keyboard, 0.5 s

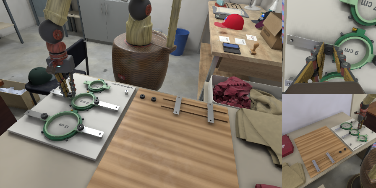R -314 497 596, 0 100 0, 100 0 -1, 23. Base. Camera 559, 3 64 77, 100 -4 0

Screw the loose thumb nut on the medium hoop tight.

> z10
